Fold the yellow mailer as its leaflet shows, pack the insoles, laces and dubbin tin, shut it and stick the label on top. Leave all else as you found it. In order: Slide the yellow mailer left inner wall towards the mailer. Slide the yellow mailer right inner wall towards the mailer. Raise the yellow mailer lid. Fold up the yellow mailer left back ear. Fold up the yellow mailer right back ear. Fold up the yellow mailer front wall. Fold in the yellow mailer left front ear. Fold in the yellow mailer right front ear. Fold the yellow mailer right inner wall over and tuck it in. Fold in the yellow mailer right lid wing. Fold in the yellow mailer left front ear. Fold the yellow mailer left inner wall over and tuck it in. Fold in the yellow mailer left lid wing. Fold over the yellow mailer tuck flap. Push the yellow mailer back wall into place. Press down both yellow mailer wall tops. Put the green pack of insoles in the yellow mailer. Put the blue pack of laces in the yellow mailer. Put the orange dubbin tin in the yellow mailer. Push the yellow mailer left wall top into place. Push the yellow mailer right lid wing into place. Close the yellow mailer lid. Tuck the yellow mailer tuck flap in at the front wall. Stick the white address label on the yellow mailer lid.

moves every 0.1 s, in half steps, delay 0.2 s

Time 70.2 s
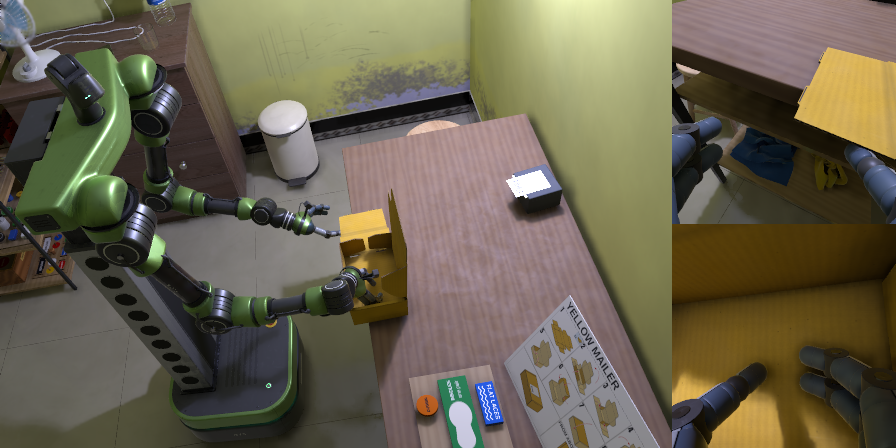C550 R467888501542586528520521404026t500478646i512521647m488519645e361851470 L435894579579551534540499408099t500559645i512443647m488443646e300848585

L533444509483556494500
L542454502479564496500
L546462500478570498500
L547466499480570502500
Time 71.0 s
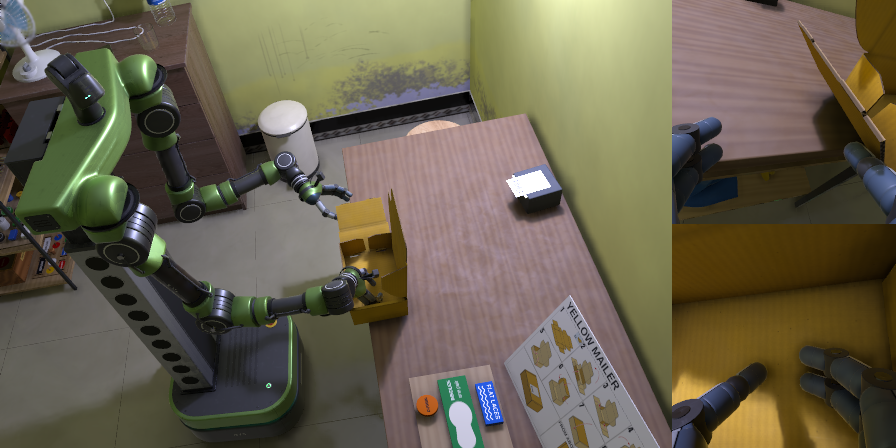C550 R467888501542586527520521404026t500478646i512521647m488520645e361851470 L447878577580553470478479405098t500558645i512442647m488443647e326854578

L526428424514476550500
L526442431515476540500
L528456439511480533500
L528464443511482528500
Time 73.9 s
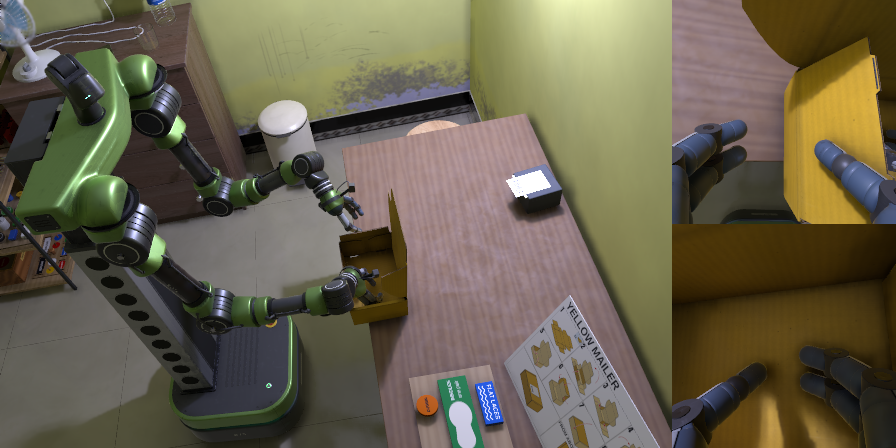C550 R467888501542586527520521404026t500478646i512521647m488520645e361851470 L459864545552585493505488401046t500529645i512466647m488466647e351852578

L519560464510494494500t500497500i500503499m500503499
L517562472510494492500t500486497i500509498m500509498
L514560483507496492500t500480493i500515496m500514496
L514554492505498493500t500486495i500512497m500512497
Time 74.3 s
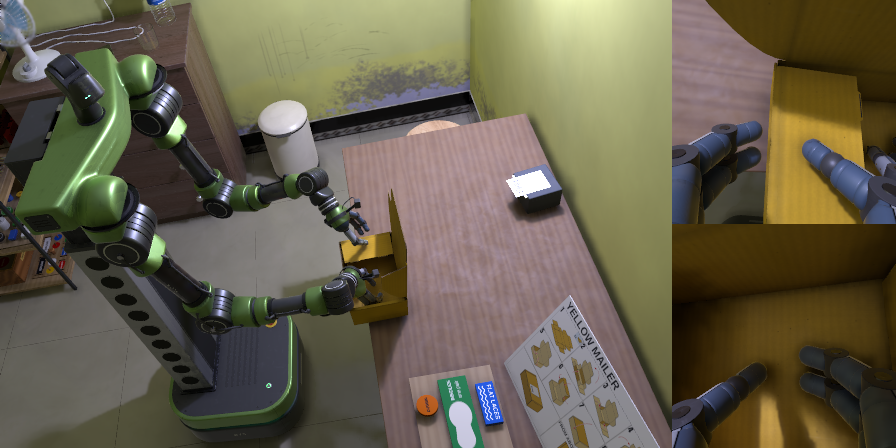C550 R467888501542586527520521404025t500478646i512521647m488519645e361851470 L463873538554584499508493401028t500520644i512475646m488475646e351852576

L512550498502500495500t500510503i500500501m500500501
L513548499501500497500t500517506m500500502
L513546499502498499500t500519506i500499502m500500502
Rm500531505 L515538503504498500500t500512503i500501501
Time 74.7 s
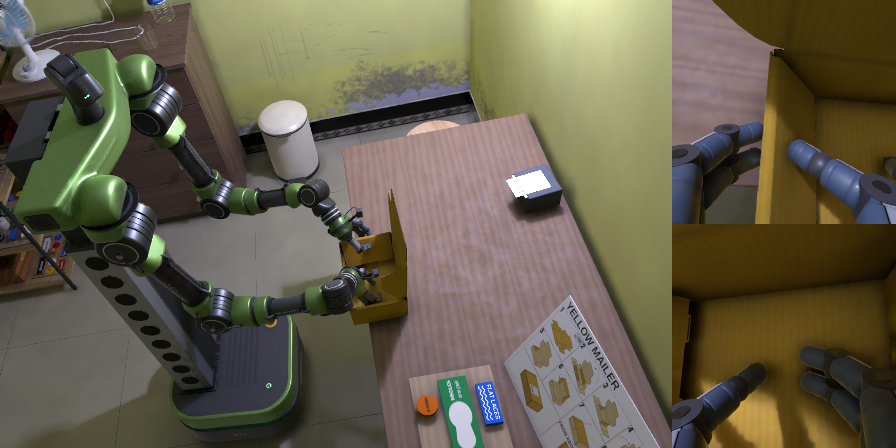C550 R467888501543586527520521404026t500478646i512521647m488520645e361851470 L464880537558582501509495401028t500521644i512475646m488475647e350852576

L512530505507496501500i500502500
L507524505t500496499m500504499
Lt500488497i500504499m500505499
L503508501t500483496i500507498m500506498
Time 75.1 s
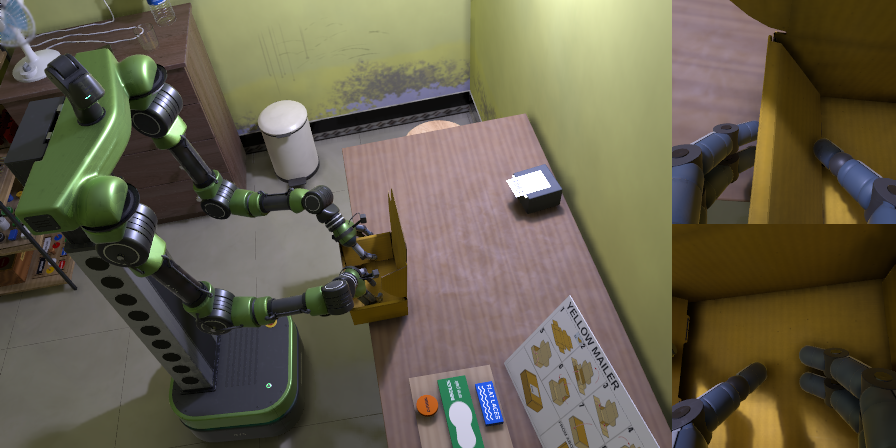C550 R467888501542586528520521404025t500478646i512521647m488519645e361851470 L466886538558582505511498401040t500532647i512475647m488475647e350852576

Li500507498m500506498
Lt500493498m500506498
Lt500498500i500504499m500505499
Lt500501500i500502499m500503499
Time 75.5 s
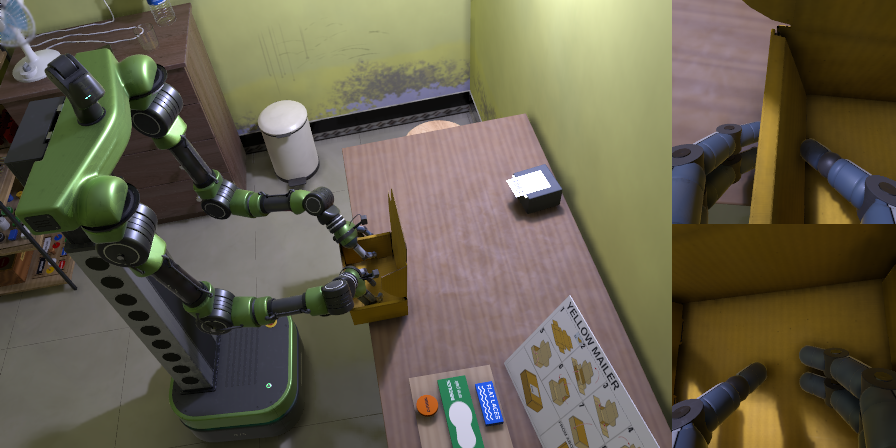C550 R467888501542586527520521404026t500478646i512521647m488519645e361851470 L467887538557582505511498401025t500520644i512478646m488478646e350852576

L501500502501500502500t500494498i500510497m500510497
L501500506502500503500t500483493i500517494m500517494
L502500508t500476489i500522492m500522492
L501500511505500504500
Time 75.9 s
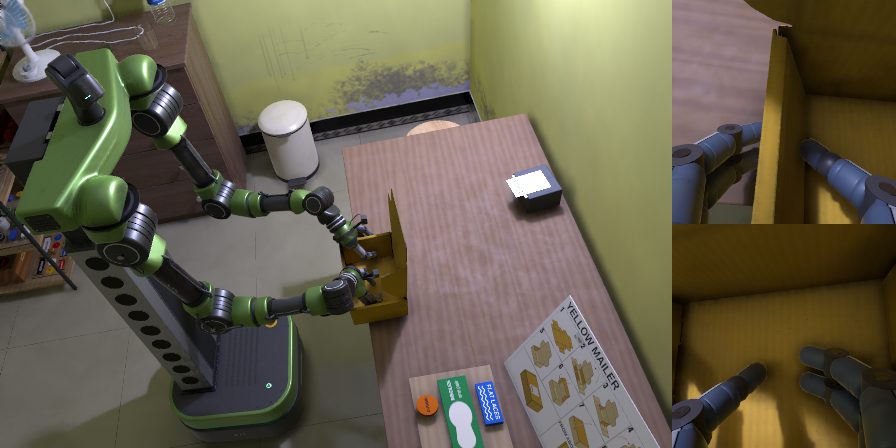C550 R467888501542586527520521404025t500478646i512521647m488519645e361851470 L467887539557582506511499401022t500520644i512481645m488481646e351852576

L501498511t500481492i500517494m500516494
L502498512505498504500t500479491i500518493m500517494
Lt500480491m500516494
L501496506t500479491i500517493m500516494
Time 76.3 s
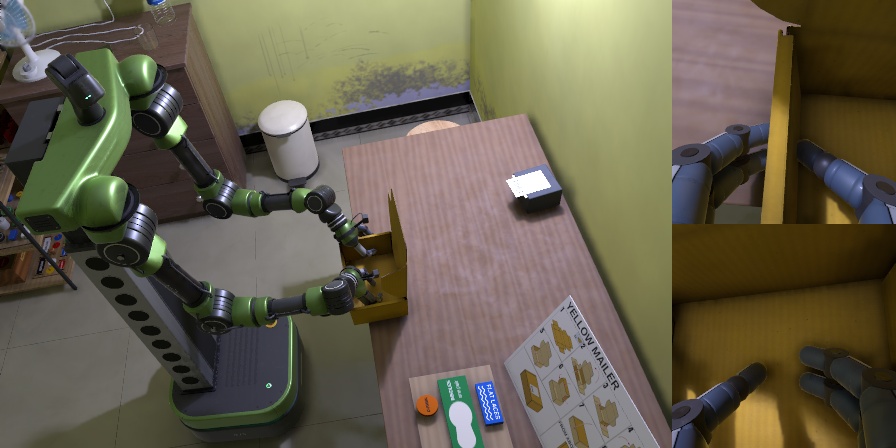C550 R467888501542586528520521404025t500478646i512521647m488519645e361851470 L467887541555583508512501401009t500514642i512488644m488488644e352852576

L501494502t500484493i500516493m500515493
Lm500515494
L501494502t500483492i500516493m500515493
Rm500533505 Lt500482492m500515493
Lm500515493
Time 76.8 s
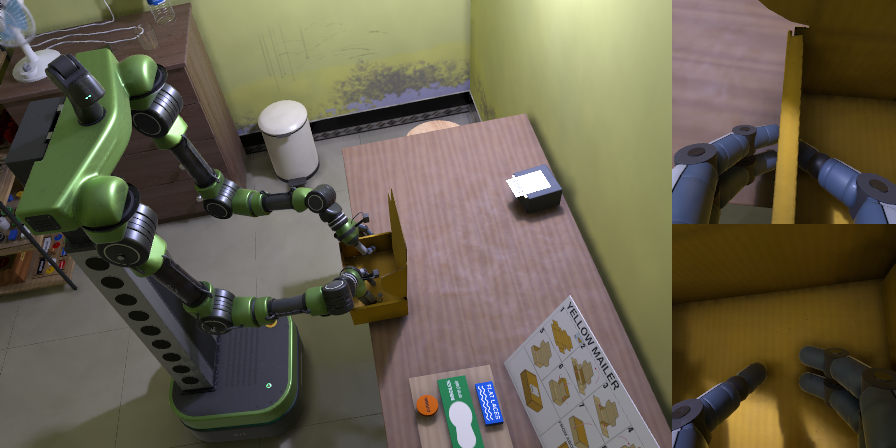C550 R467888501542586528520521404025t500478646i512521647m488519645e361851470 L467887541554584508512502401003t500511642i512490644m488491645e352852576

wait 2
L500504500504500491500t500483492i500515493m500514493
L498512501505502481500t500486494i500513494m500512494
L498514501509502475500t500488495i500511495m500511495
L498514501510502474500t500490496i500510495m500509496
Rm500533505 L498516501511500475500t500491497i500510496m500508497
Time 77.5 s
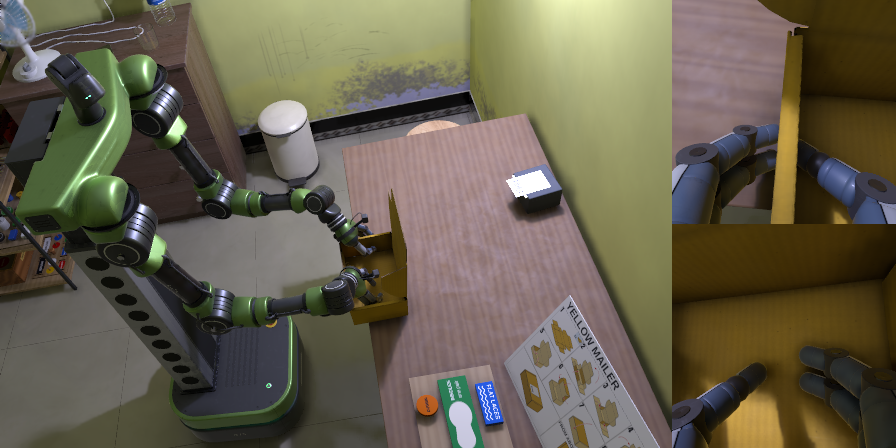C550 R467888501542586528520521404025t500478646i512521647m488519645e361851470 L467887541561578510512503401003t500511642i512490644m488491644e348852576

L500518500511500478500t500492498i500509496m500507498
L501522502506502483500
L501528502505502488500t500492498m500506498
Lt500490496i500507497
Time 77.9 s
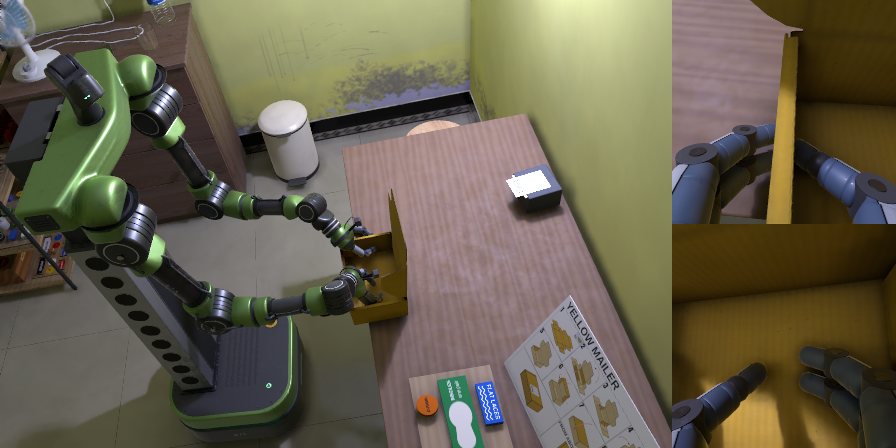C550 R467888501543586528520521404025t500478646i512521647m488519645e361851470 L467887541570570513512507401004t500512643i512489645m488491644e344853577

hold
hold
hold
L501518502499500498500t500496498i500503499m500503499
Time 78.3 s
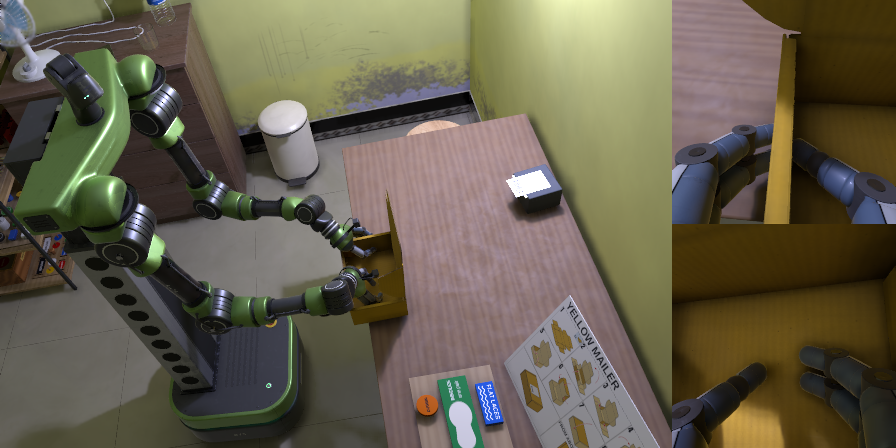C550 R467888501543586528520521404026t500478646i512521647m488519645e361851470 L467887541571569513512507401004t500511643i512489645m488490644e344853577

Rm500533505 L498508501494500506500t500501500i500501500m500501500
L501502502492498511500t500502500i500499500m500499500
L498490501492498514500t500502500i500497500m500497500
L480456497t500503500i500496500m500496500
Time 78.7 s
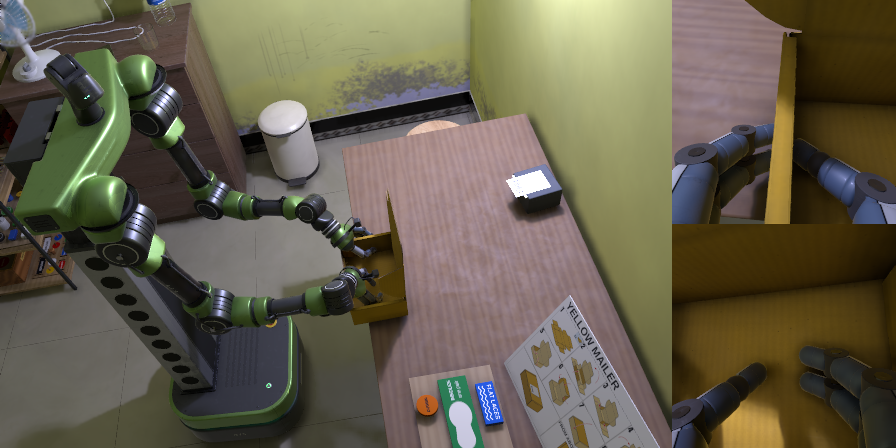C550 R467888501542586528520521404025t500478646i512521647m488519645e361851470 L466888541567573512512505401007t500513643i512489645m488490645e345853577

Rm500534505 L461418496497502504500t500509501i500491501m500490501
L456392504500508491500t500520501i500482501m500482501
L470390517498516476500t500524501i500476501m500475501
L507408542494532456500t500518501m500480501
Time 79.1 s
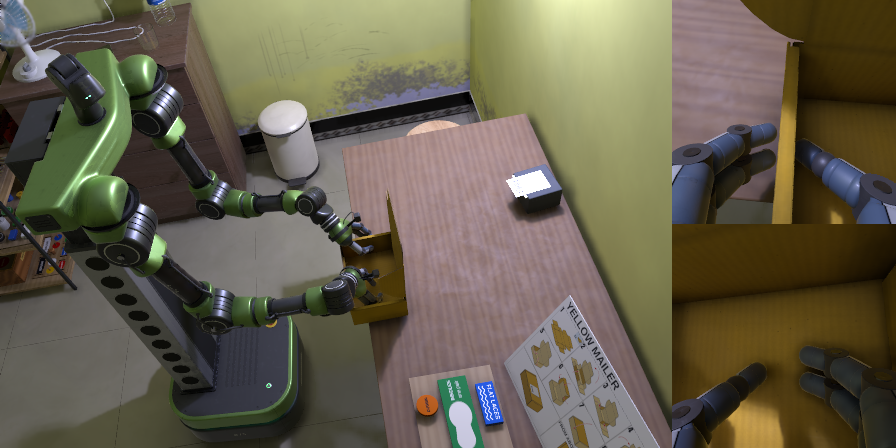C550 R467888501542586528520521404026t500478646i512521647m488519645e361851470 L461876541565575509511503401026t500523644i512480646m488480646e343853577

L542428563493544438500
L562444575491548430500i500495500
Rm500534504 L561456569491544434500
L547468552492532449500t500501500
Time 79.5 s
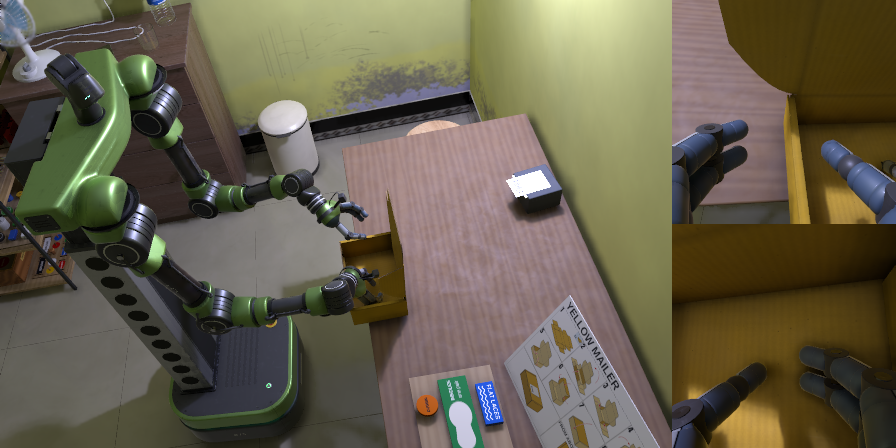C550 R467888501542586528520521404026t500478646i512521647m488520645e361851470 L464862548582556493492499400061t500540645i512462646m488461647e337854580

L527482528
hold
L504498500
hold
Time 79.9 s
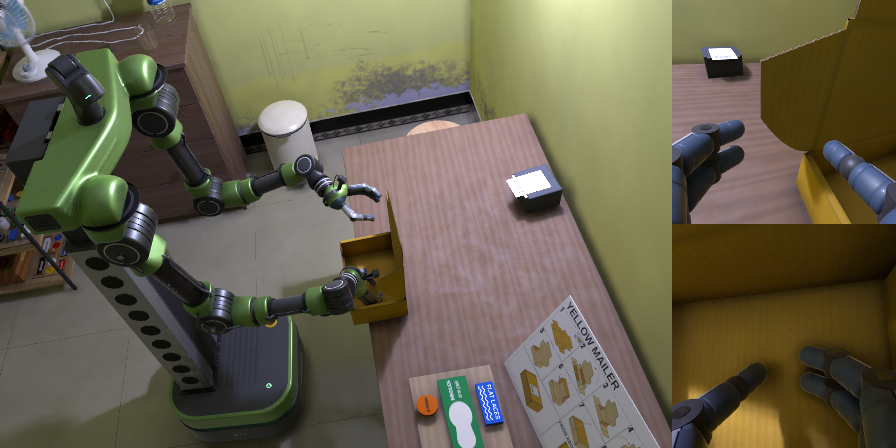C550 R467888501542586527520521404026t500478646i512521647m488520645e361851470 L472857556592531475474500404063t500541645i512460646m488460647e341854581

hold
L535502501500508500500
L564504499500516500500
Rm500533505 L563504478500520500500
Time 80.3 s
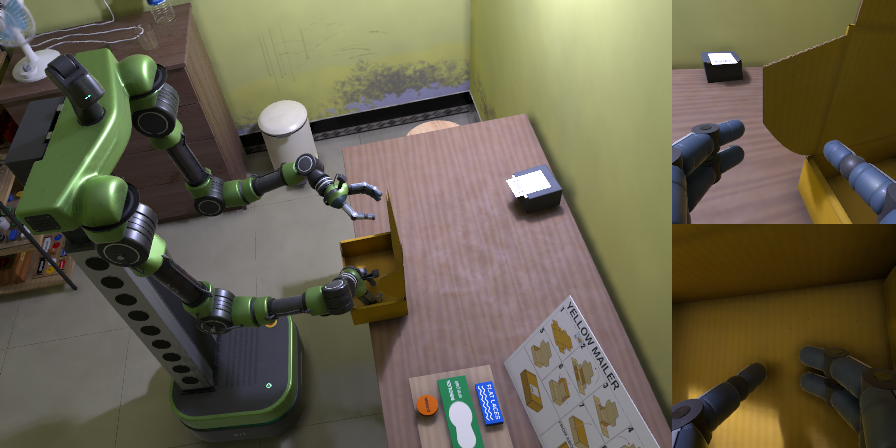C550 R467888501542586528520521404026t500478646i512521647m488520645e361851470 L474856556591531473472500404063t500541645i512460646m488460647e342853581

L533504452500514500500
L481502442500502500500
L442500445500488500500
L422500443500476500500
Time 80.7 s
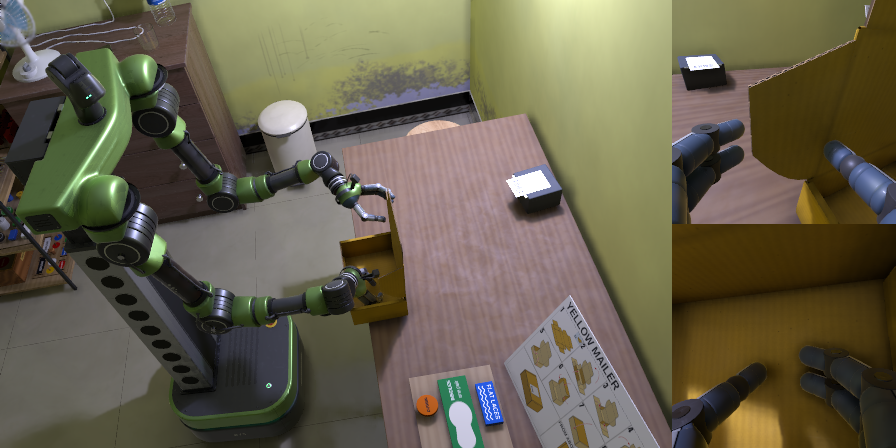C550 R467888501542586527520521404026t500478646i512521647m488520645e361851470 L480857550589531467465500406063t500541645i512460646m488460647e351852581

L428500433500470500500
L452498419500468500500
Rm500532505 L479496409500468500500m500505500
L505494406500470500500
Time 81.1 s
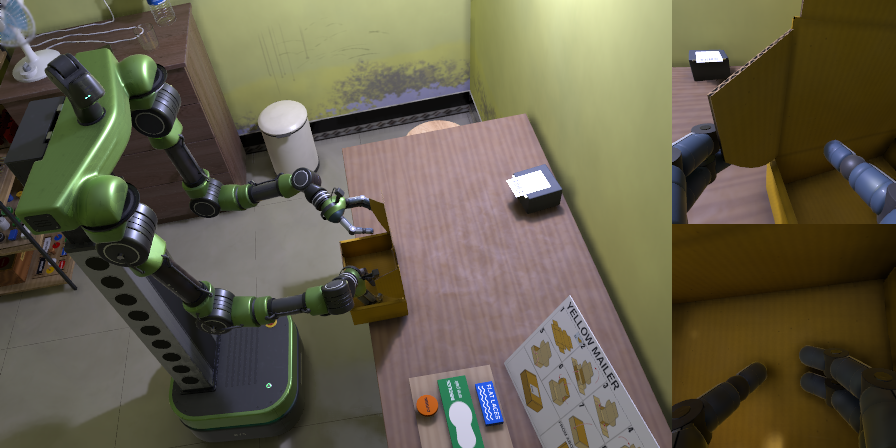C550 R467888501542586527520521404026t500478646i512521647m488520645e361851470 L468857540593531481481500402066t500541645i512459647m488456647e336854580

L526492407499474498500m500506500
L546492417499484498500i500503500
L559494428i500504500
Rm500532505 L567500447500502500500i500505500
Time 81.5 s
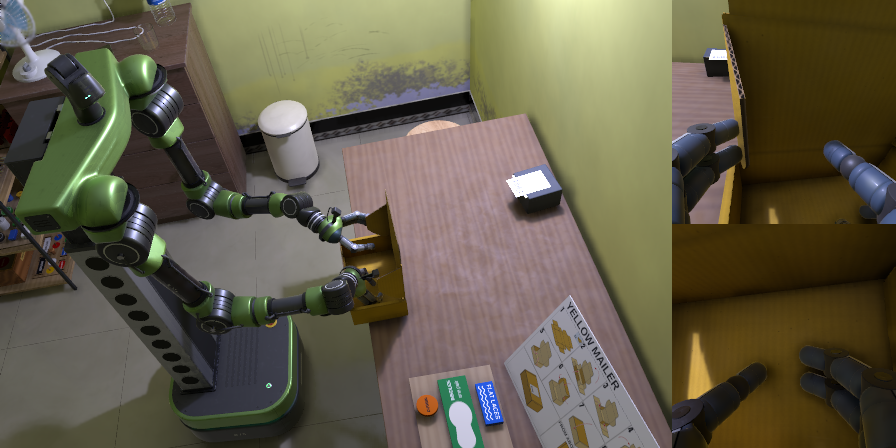C550 R467888501542586527520521404026t500478646i512521647m488520645e361851470 L472856523595531497497500400065t500541645i512456647m488461647e340854577

L566504463500508500500i500506500m500499500
L548504480i500506500m500498500
L518504492i500506500
L463502504i500504500
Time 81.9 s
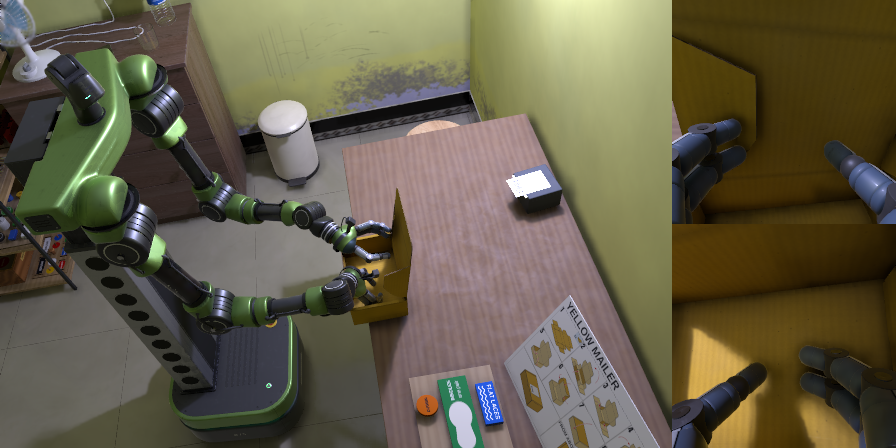C550 R467888501542586528520521404026t500478646i512521647m488520645e361851470 L481856518595530495495500400063t500541645i512459647m488461647e351852572

Rm500531505 L415500511501502502500m500499500
L381492509503502501500
L376480500511504499500i500500501
L407466502544516496500i500499500
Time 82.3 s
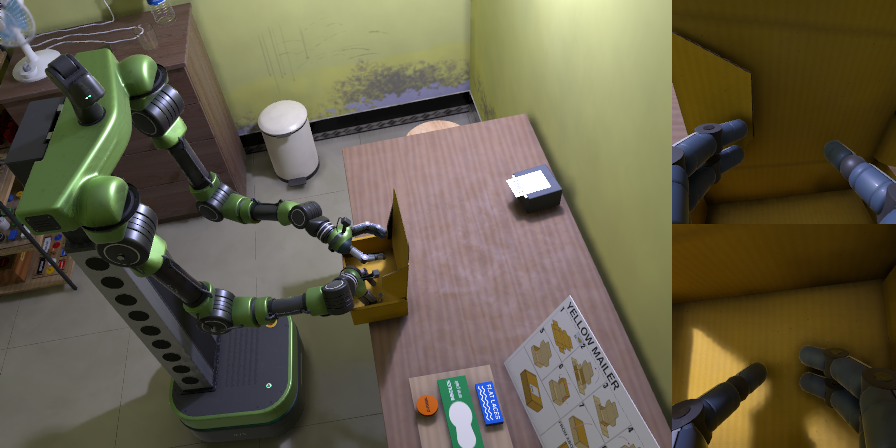C550 R467888501542586528520521404026t500478646i512521647m488520645e361851470 L467855519595531494494500400062t500541645i512463647m488460647e342853576

L444454506580528492500i500498500
L473450513609536490500i500498500
L485448515619538488500i500498500
L491448517623538491500
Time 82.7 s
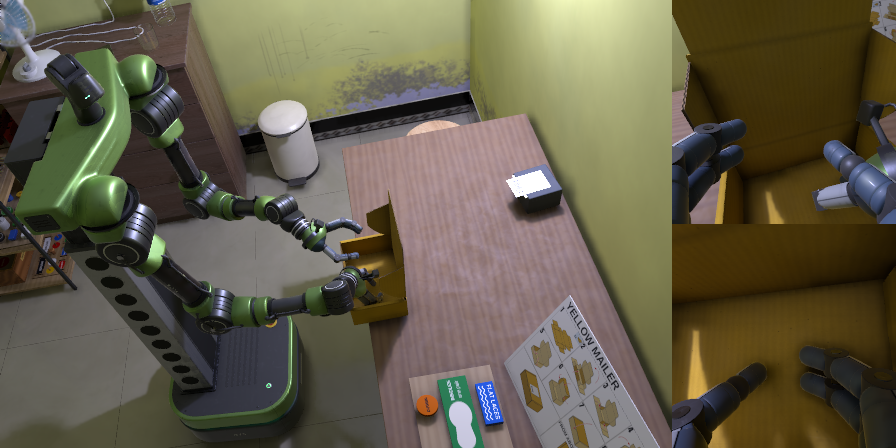C550 R467888501542586528520521404026t500478646i512521647m488520645e361851470 L457848519595529493482538409063t500541645i512461647m488460647e336854579

L493446516623538491500
L495444516623538491500
L506440510614536491500
L548432492582526495500
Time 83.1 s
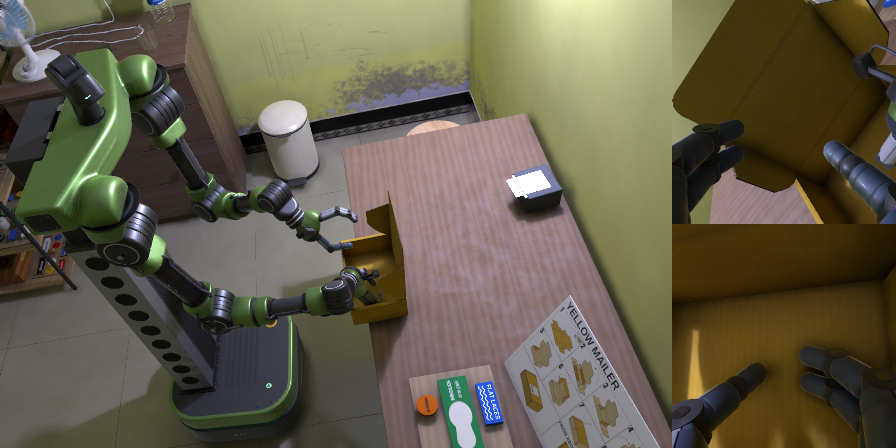C550 R467888501542586528520521404026t500478646i512521647m488520645e361851470 L455839522596528491471589464063t500541645i512460647m488460647e345853573

L590426473547514499500
L607432466
L593448469
L556468482
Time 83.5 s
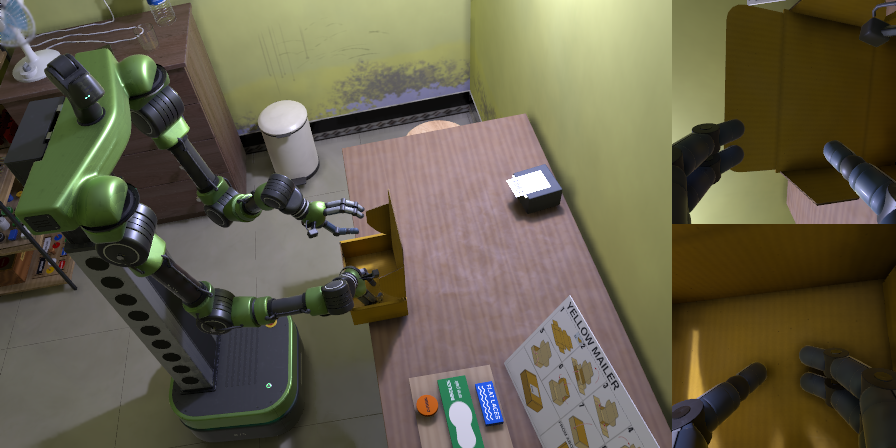C550 R467888501542586528520521404026t500478646i512521647m488519645e361851470 L467827519595529490471596502064t500541645i512460647m488460647e362847561

Rm500531506
hold
hold
hold
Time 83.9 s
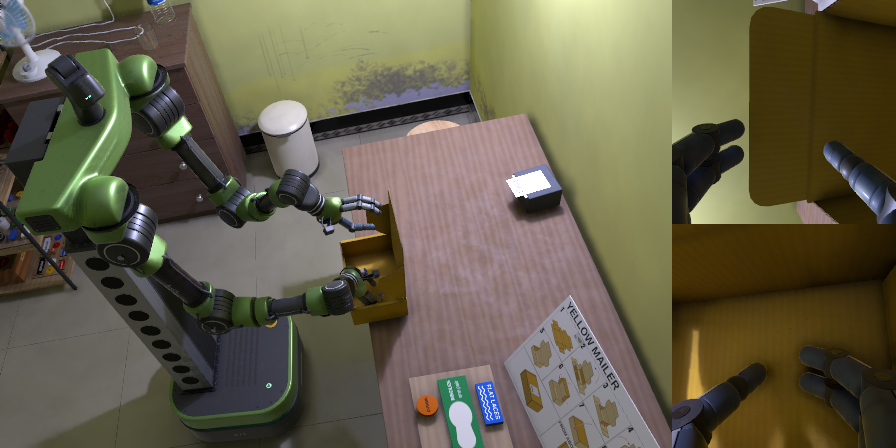C550 R467888501542586527520521404025t500478646i512521647m488519645e361851470 L473823517595529491471596503064t500541645i512460647m488460647e369843558

L526500502501500502500
L551500506500500504500
L571500508
Rm500531505 L571504508500500504500
L550522507500500500500
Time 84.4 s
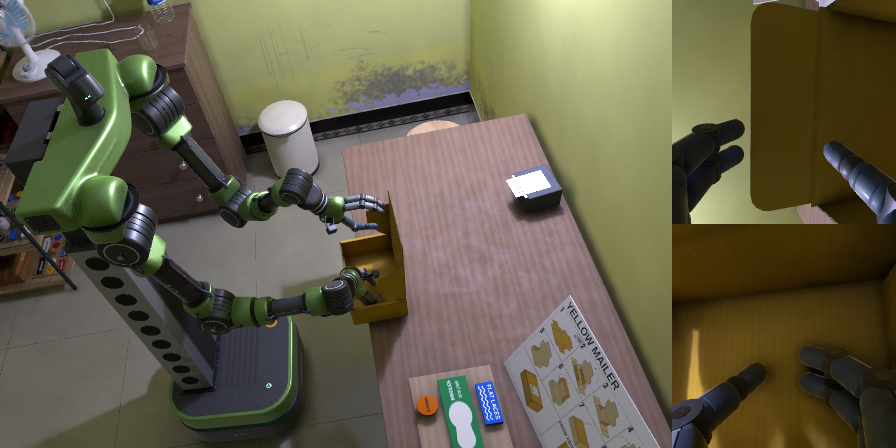C550 R467888501542586528520521404025t500478646i512521647m488519645e361851470 L480823518595531491469595503064t500541645i512460647m488460647e374841557

L519542501499500489500
Rm500532505 L481554495495500459500
L451550491493500426500
L439554488493500417500
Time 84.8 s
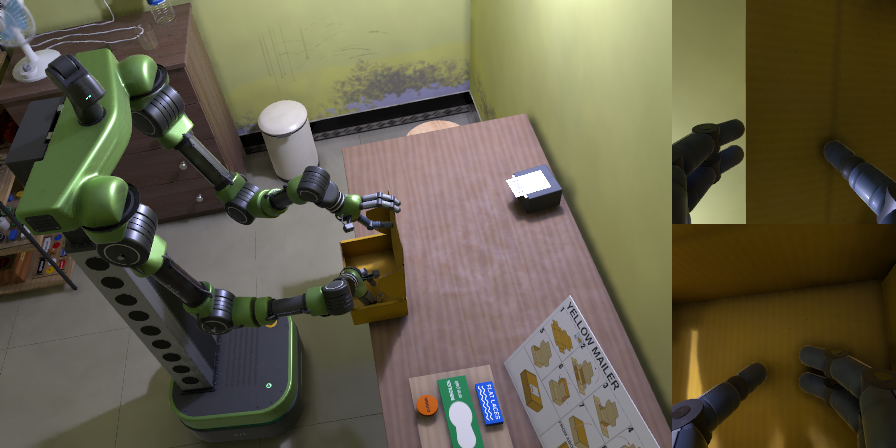C550 R467888501542586527520521404025t500478646i512521647m488519645e361851470 L486827518596528491472596503064t500541645i512459647m488460647e372842559

L440564490493502426500t500498500i500504500m500504500
L451578491495502455500t500493500i500509500m500511500
L460594495497502483500t500486498i500517499m500519499
L470596500502502520500t500479496i500524499m500526498
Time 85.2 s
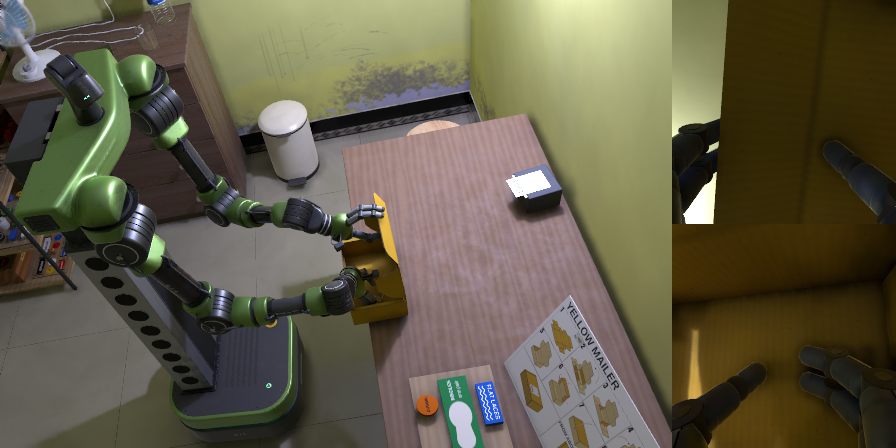C550 R467888501543586528520521404026t500478646i512521647m488520645e361851470 L476835516598481491519598498072t500539645i512449646m488451646e350851569

L481588504505500550500t500507501i500506500m500503500
L498576505507500565500
L519560505508500567500
L545546507506502563500
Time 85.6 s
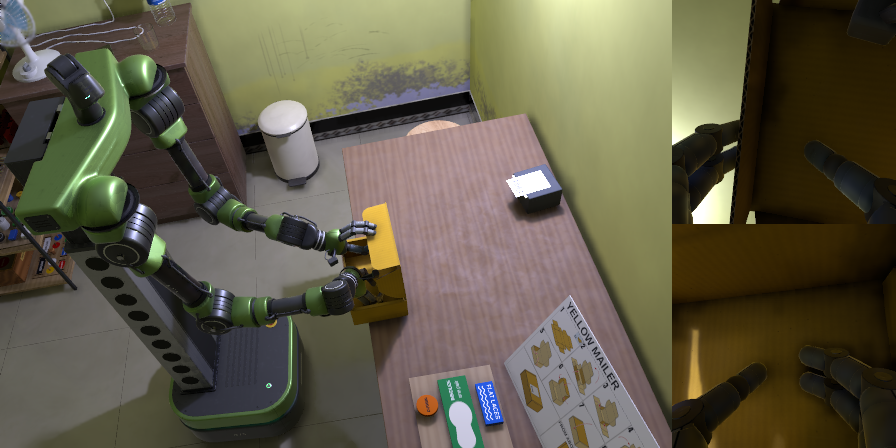C550 R467888501543586528520521404025t500478646i512521647m488519645e361851470 L472850516600500490500600500058t500535645i512460647m488458647e348852570

L562536509505500559500
L554524507504500544500m500508500
L527512503m500509500
L469496497m500511500
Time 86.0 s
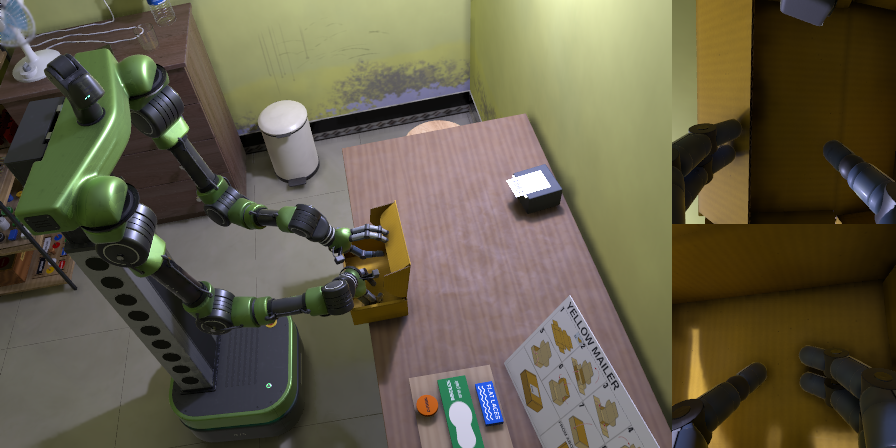C550 R467888501543586528520521404026t500478646i512521647m488520645e361851470 L479857518595530491470595503067t500541646i512459646m488453646e362847563

L415484492m500511500
L395474506m500509500
L403468524m500507500
L416462542
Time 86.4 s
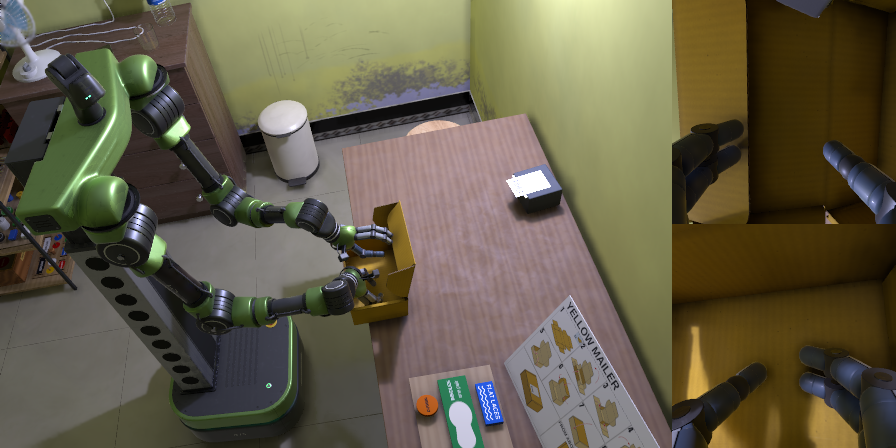C550 R467888501542586528520521404025t500478646i512521647m488519645e361851470 L470855517593537491464593504063t500541646i512460646m488462646e357849565

L419460548m500503500
L430464543m500497500
L445472533m500495500
L468482520500500500500m500495500
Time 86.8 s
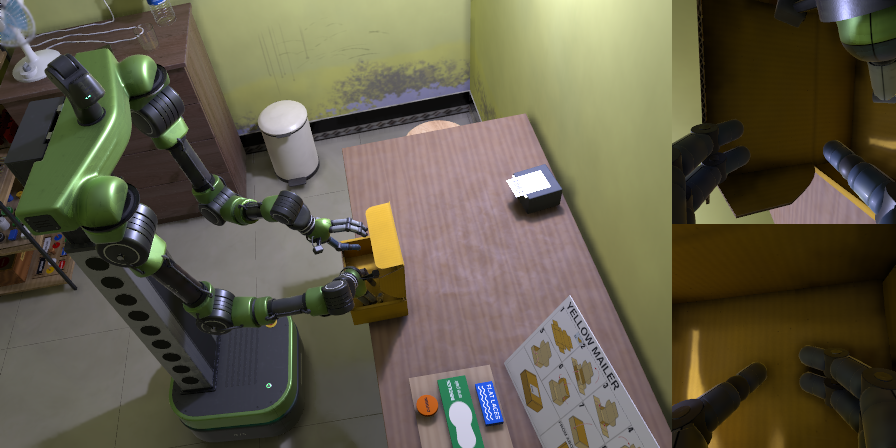C550 R467888501542586528520521404025t500478646i512521647m488519645e361851470 L457850524592537491463593504061t500541646i512460646m488466646e347852571

hold
L497498502m500498500
hold
hold
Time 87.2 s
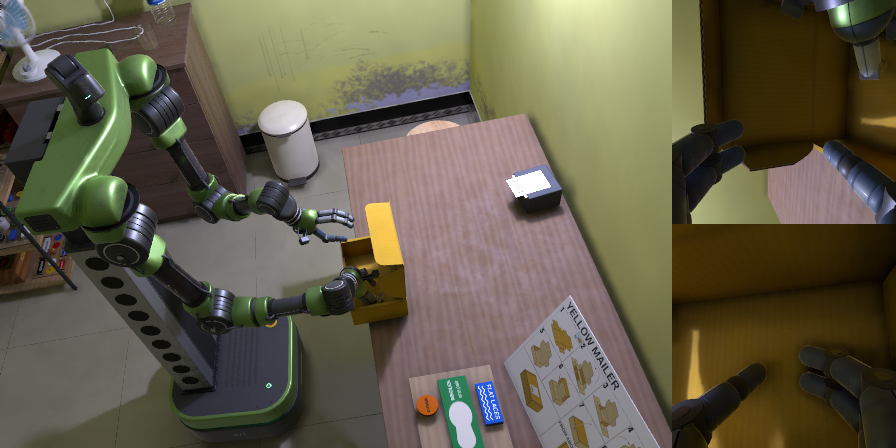C550 R467888501542586528520521404026t500478646i512521647m488519645e361851470 L451847527592537490463593504063t500541646i512460646m488461646e344853573

R497504499 Lt500492500i500508500m500508500
R499488503500502500500 Lt500488500i500512500m500512500
R510488526491506489500 Lt500492500i500507500m500507500
R521498555483512473500 Lt500492498i500506499m500506499
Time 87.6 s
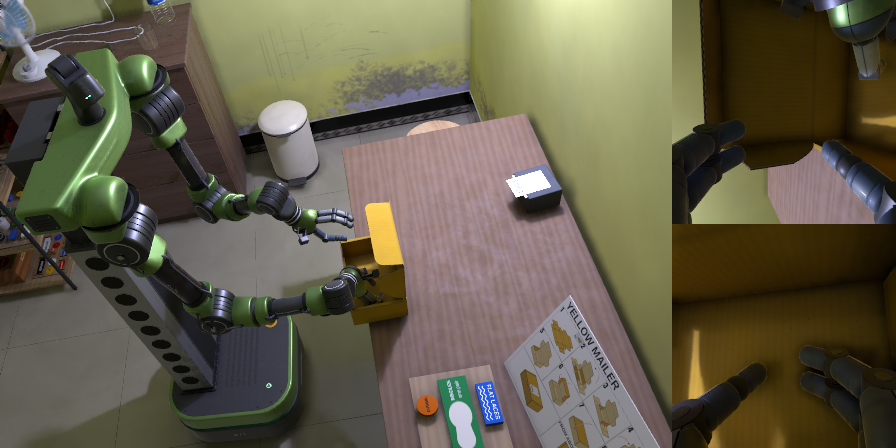C550 R467887501542587527519521404029t500478646i512521647m488526648e361851470 L451847528592537491463593504052t500535646i512466647m488466647e344853573

R529506577474514462500m500514501 Lt500497500i500503500m500503500
R533510584473514460500m500502501 Lt500493498i500505499m500505499
R546508566482510471500m500492501 Lt500486496i500511498m500511498
R556502540m500487500 L499500503498498501500t500498500i500501500m500501500
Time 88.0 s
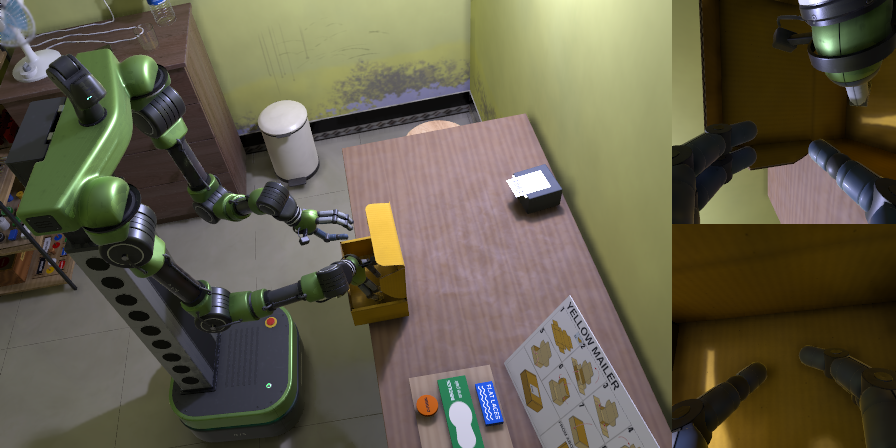C550 R472887512558580512514505401040t500478646i512521647m488549650e357852474 L451847527592537491463593504039t500528645i512471646m488472646e344853573

R565500519499502494500m500485499 L500502504489488504500t500505502m500498501
R569500512m500483497 L504502507477476508500
R568500510m500484497 L508504514459458513500i500498501
R568498510m500487497 L511504519445446517500
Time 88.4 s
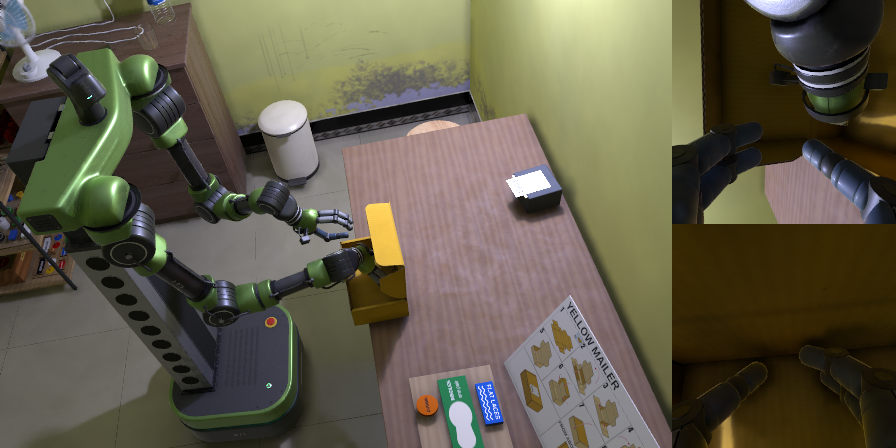C550 R483888517563577507512500401032t500478646i512521647m488533650e365849477 L452847528592539494461592496036t500527645i512473646m488473646e345853573

R569498509m500493498 L514506524437436519500
R568498510 L514506524434432521500
R565500510i500501500 L515506526432430522500
R555496508 L515506526432432522500
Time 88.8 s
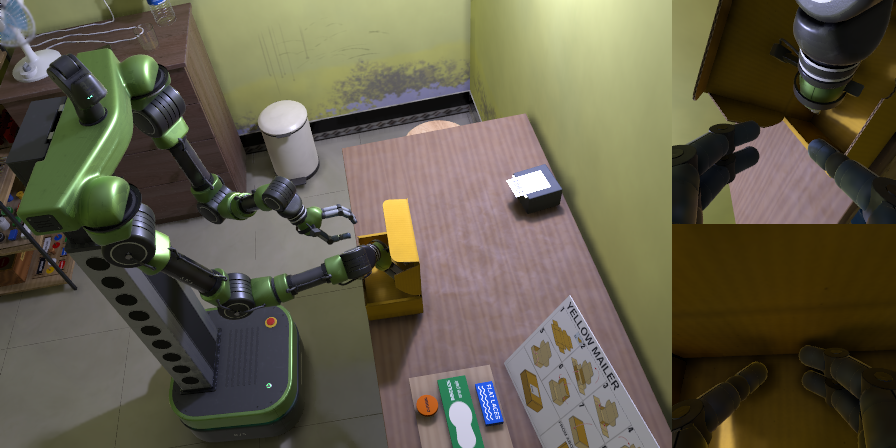C550 R497888519564577508512500401026t500478646i512521647m488521647e377844479 L455848533585551513463575445038t500528646i512472647m488473646e349852571

R522480502 L515506526432432522500
R484460493 L515506526432432522500
R450434475 L514504529432430522500
R433414457 L517506527436432520500
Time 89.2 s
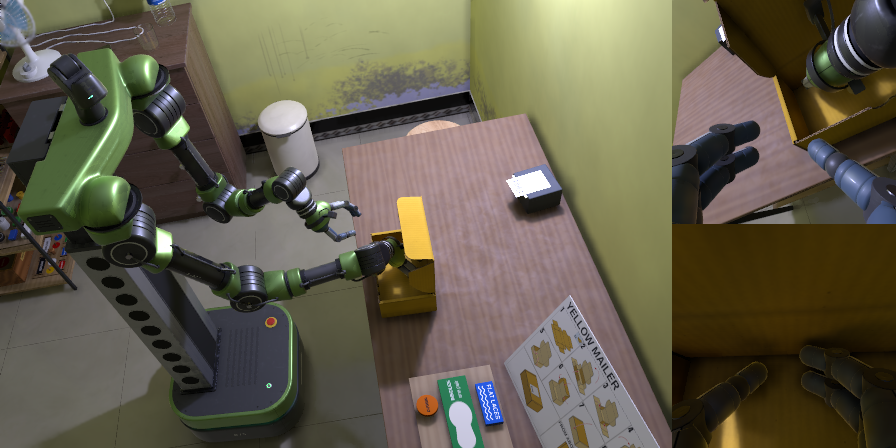C550 R500884519564577508512500401027t500478646i512521647m488521647e382842480 L457850537569569520486541410038t500528646i512473647m488473646e354851571

R430404432 L534516515445444517500
R435406413498500501500 L556526501458458512500
R451420392493504508500 L577536487476476506500
R466438382487508514500 L586540477
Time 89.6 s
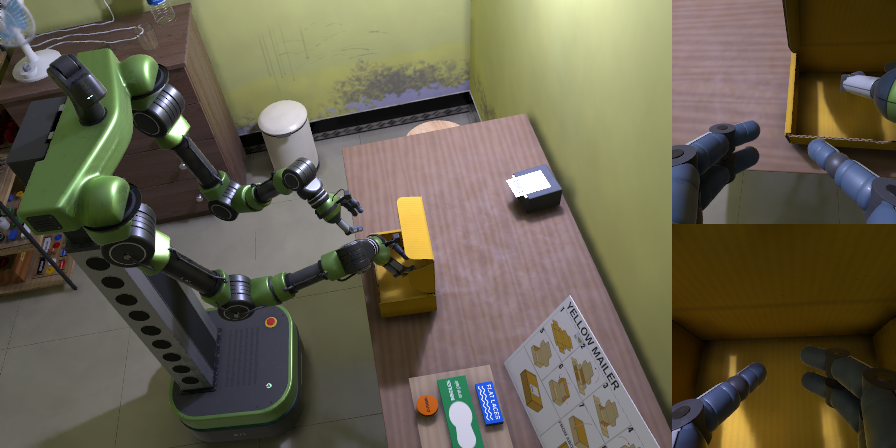C550 R490870509564576508512500401027t500478646i512521647m488521647e373847475 L462853540556581517513512402038t500528646i512473647m488473646e359850571

R481456392485510515500 L579538474
R488470413487510514500 L565530477
R492482449491506509500 L541518487
hold
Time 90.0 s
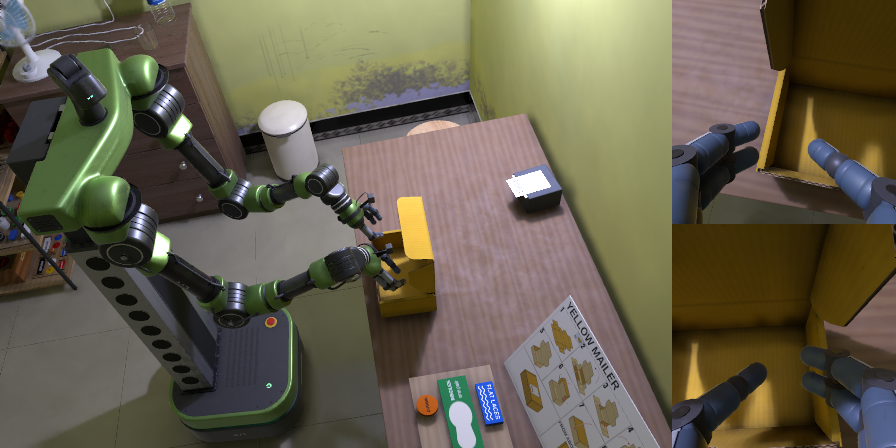C550 R485861489558582499507494400027t500478646i512521647m488521647e373847471 L478860535554583517518508402038t500528646i512473647m488473646e368846569

hold
hold
L498498501500500500500
hold
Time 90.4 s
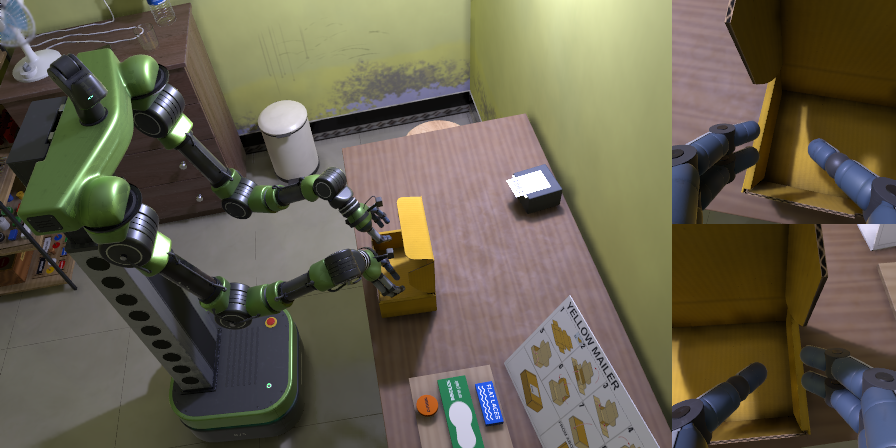C550 R485860487557582497507492401027t500478646i512521647m488521647e374846471 L479861535554582516517508402038t500528646i512473647m488473646e369845568

hold
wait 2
L496498500
R497496502 L495496503
hold
